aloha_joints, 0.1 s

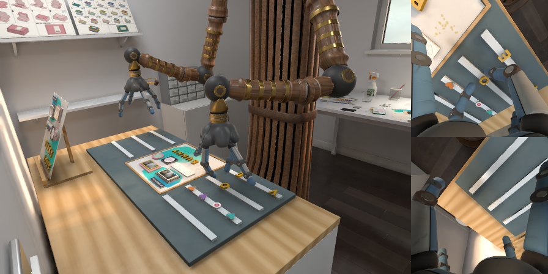R joints 80 13 -65 111 12 -115 -11, 522 -430 156, 0 0 -100, 100 0 0, 195, tips 0 -110 179, 146 0 158, 0 109 178, -146 0 158. L joints 77 30 -100 104 30 -97 28, 546 261 73, 0 -1 -100, -100 0 0, 37, tips 0 28 179, 143 0 160, 0 -28 179, -146 0 158. Torso joints 615. Base. Camera 1046 874 505, -55 -75 -36, -79 60 -6
[1.344, 0.518, -1.743, 1.813, 0.517, -1.692, 0.496, 0.19, 0.000, 0.028, 0.179, 0.143, 0.000, 0.160, 0.000, -0.028, 0.179, -0.146, 0.000, 0.158, 1.404, 0.219, -1.132, 1.929, 0.215, -2.008, -0.191, 1.00, 0.000, -0.110, 0.179, 0.146, 0.000, 0.158, 0.000, 0.109, 0.178, -0.146, 0.000, 0.158, 0.615, 0.000, 0.000, 0.000]

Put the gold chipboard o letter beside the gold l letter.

[1.361, 0.535, -1.732, 1.771, 0.529, -1.656, 0.452, 0.19, 0.000, 0.029, 0.180, 0.147, 0.000, 0.157, 0.000, -0.028, 0.179, -0.146, 0.000, 0.158, 1.404, 0.219, -1.132, 1.929, 0.215, -2.007, -0.191, 1.00, 0.000, -0.110, 0.179, 0.145, 0.000, 0.158, 0.000, 0.110, 0.178, -0.146, 0.000, 0.157, 0.615, 0.000, 0.000, 0.000]
